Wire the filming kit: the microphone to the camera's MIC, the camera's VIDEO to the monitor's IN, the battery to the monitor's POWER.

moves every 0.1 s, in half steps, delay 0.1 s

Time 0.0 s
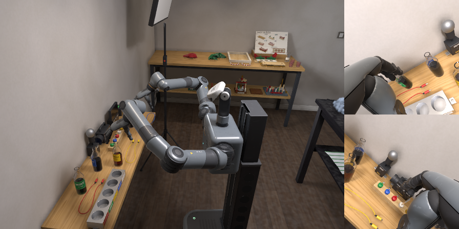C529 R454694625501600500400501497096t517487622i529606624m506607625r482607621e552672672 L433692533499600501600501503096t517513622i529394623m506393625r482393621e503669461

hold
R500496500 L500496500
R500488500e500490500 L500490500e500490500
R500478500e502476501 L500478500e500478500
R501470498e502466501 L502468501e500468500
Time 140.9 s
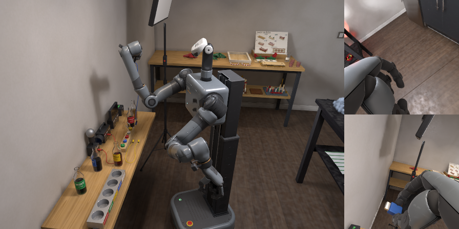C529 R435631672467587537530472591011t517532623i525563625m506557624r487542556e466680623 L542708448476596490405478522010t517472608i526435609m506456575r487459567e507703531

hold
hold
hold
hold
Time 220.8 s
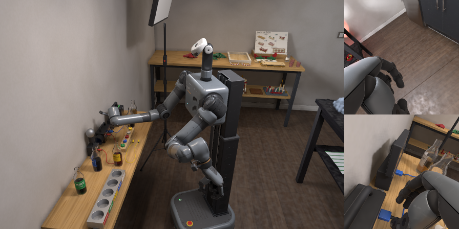C529 R396746652470595508524500597027t517525623i525568624m506569625r487540567e487714647 L542708448476596490405478522010t517472608i526435609m506456575r487459567e507703531

R522464498501492513500
R510484497501496507500
hold
R500500500500500500500
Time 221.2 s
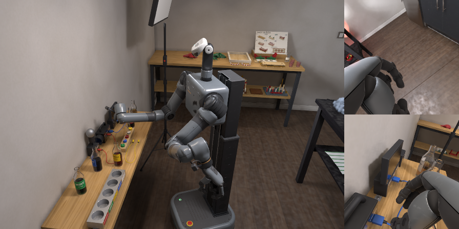C529 R400740652461592507519501598027t517525623i525568624m506569624r487540567e495719652 L542708448476596490405478522010t517472608i526435609m506456575r487459567e507703531

R500500500
R501498503t500497500i500503500m500503500
R503486508501494498500t500491500i501509500m500509500
R506470517502488494500t500486500i501514500m500514500
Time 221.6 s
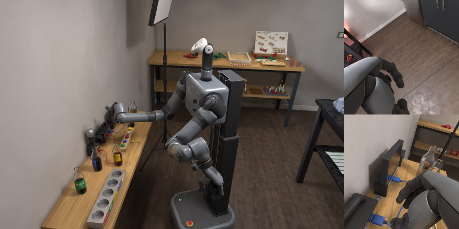C529 R400739652462592506519501598030t517524624i526570624m506570625r487540567e495719652 L542708448476596490405478522010t517472608i526435609m506456575r487459567e507703531

R509446532504480491500
R513426542504474489500e501498530
R517420550505470487500e504500523
R519424559505468487500e505502515
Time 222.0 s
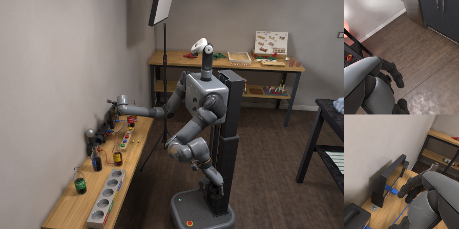C529 R403726659467594503502498600055t517511624i527582624m506583625r487540567e495719657 L542708448476596490405478522010t517472608i526435609m506456575r487459567e507703531

R523444572508466486500e513506516 L500500500
R527466582508466486500e524508527
R532484593506468485500
R534496598506468485500
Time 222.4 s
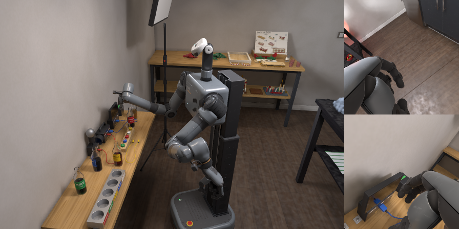C529 R408716675477597500476494597056t517511623i527583624m506583625r487540567e498720661 L542708448476596490405478522010t517472608i526435609m506456575r487459567e507703531

R535500600507466488500
R535500600507466488500
R533500600506466485500
R532502597506468485500
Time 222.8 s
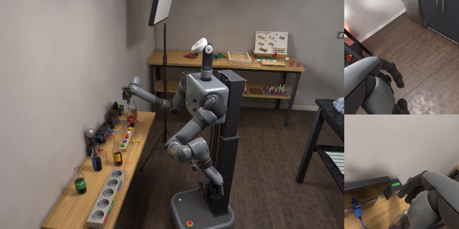C529 R416716698488599500451494587056t517511623i527583624m506583625r487540567e507720675 L542708448476596490405478522010t517472608i526435609m506456575r487459567e507702531

R529508587507472488500
R526512573506476491500
R519512549502484494500e528492531
R509512525501492496500e519496518
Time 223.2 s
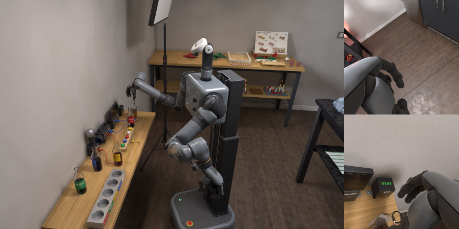C529 R423717716497600502434496575056t517511623i527583624m506583625r487540567e515718685 L542708448476596490405478522010t517472608i526435609m506456575r487459567e507702531

R503508510501496498500
R501502503
hold
hold
R500508500
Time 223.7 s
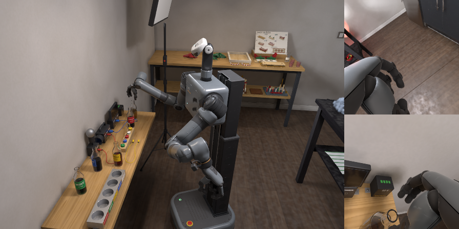C529 R423719718498600502432497573056t517511623i527583624m506583625r487540567e517718687 L542708448476596490405478522010t517472608i526435609m506456575r487459567e507703531

R501516498
R501526498502500501500
R500532500
R500534500
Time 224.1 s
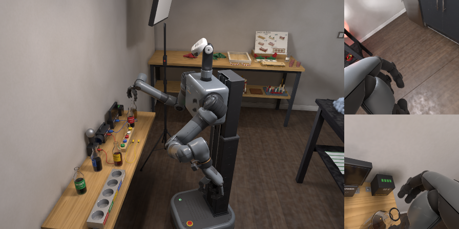C529 R424722718498600503432496573056t517511623i527583624m506583625r487540567e519719687 L542708448476596490405478522010t517472608i526435609m506456575r487459567e507703531

R500532500
R500526500
R500520500
hold
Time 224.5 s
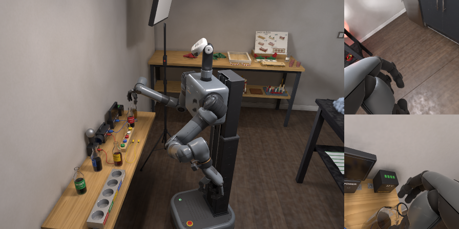C529 R424729718497600503432496573056t517511623i527583624m506583625r487540567e522720685 L542708448476596490405478522010t517472608i526435609m506456575r487459567e507703531

hold
hold
Rt500507500i499494500m500494500
Rt500512500i499489500m500489500
Rt500512500i499488500m500488500
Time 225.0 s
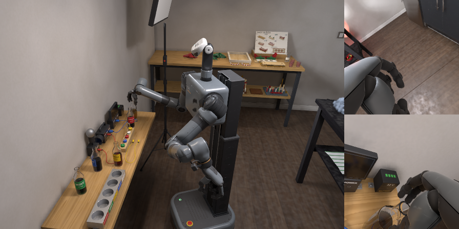C529 R424730718497600503432496573053t517512624i527581624m506582625r487540567e522720685 L542708448476596490405478522010t517472608i526435609m506456575r487459567e507703531

Rt500511500i499489500m500488500
Rt500509500i499489500m500488500
Rt500509500i499494500m500495500
Rt500503500i500495500m500500499
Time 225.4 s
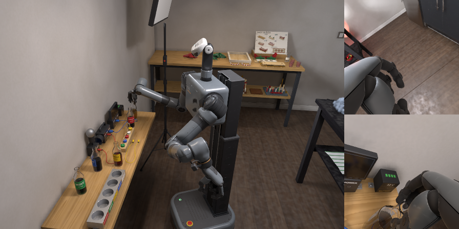C529 R424730718497600503432496573024t517526624i525567625m506567625r487540567e522720685 L542708448476596490405478522010t517472608i526435609m506456575r487459567e507703531

Rt500502499i500499500m500497499
Rt501508497i500495498m500493497r500500498
Rt501511497i500494498m500492498r500500497
hold
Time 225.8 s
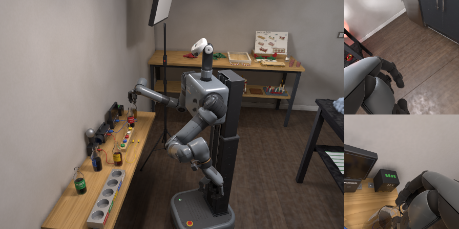C529 R423730718497600503432496573021t517527623i525565625m506565624r487540566e522720685 L542708448476596490405478522010t517472608i526435609m506456575r487459567e507703531

Rt501512497i500494499m500493498r500500497
Rt501513497r500500497
hold
Ri499493498m500493498r500500497
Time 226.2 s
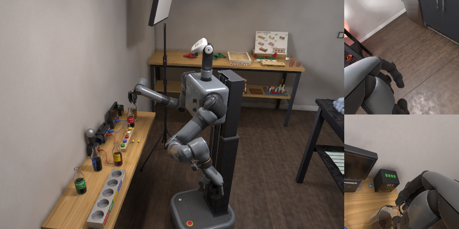C529 R424730718497600503432496573020t517528623i525564625m506564624r487540562e522720685 L542708448476596490405478522010t517472608i526435609m506456575r487459567e507703531

R503498499t501514496m500492497
R503494499r500501497
R504488501
R507484505498502499500t502515496i499492498r500501498
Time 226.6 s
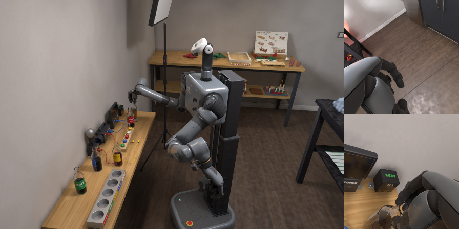C529 R424730718498600503432496573020t517528623i525564625m506564625r487541559e522720685 L542708448476596490405478522010t517472608i526435609m506456575r487459567e507703531

R511484509t502517495i499491497m500491496r500501499
R518488514r500501499
R522494515r500501499
R520500515m500491497
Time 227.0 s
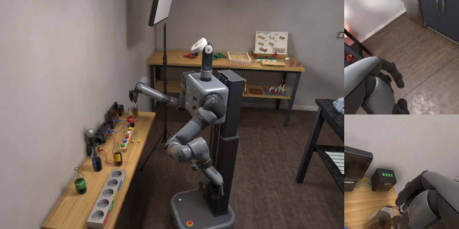C529 R426727720498600502433497574019t517528623i525564624m506564624r487542557e523720685 L542708448476596490405478522010t517472608i526435609m506456575r487459567e507703531

R513504510
R506506502
R500504500
hold
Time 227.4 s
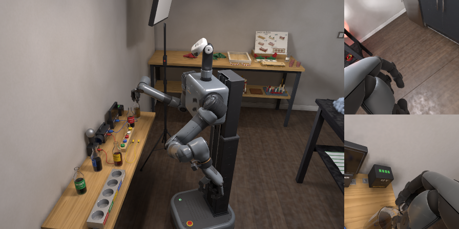C529 R429729722498600502433497574019t517528623i525564624m506564625r486543556e526720686 L542707448476596490405478522010t517472608i526435609m506456575r487459567e507703531

hold
hold
hold
R501496498
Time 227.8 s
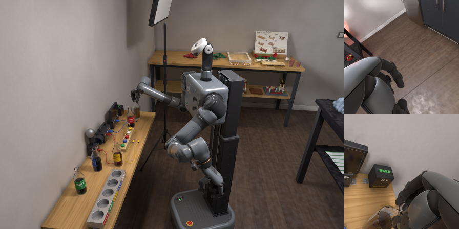C529 R429729722498600502433497574019t517528623i525564624m506564625r486543556e526720685 L542708448476596490405478522010t517472608i526435609m506456575r487459567e507703531

hold
hold
R503496499
hold
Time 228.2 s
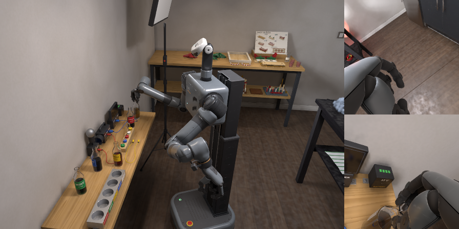C529 R429729722498600502433497574019t517528623i525564624m506564625r486543556e526720685 L542708448476596490405478522010t517472608i526435609m506456575r487459567e507703531

hold
hold
R501500498
R501502498
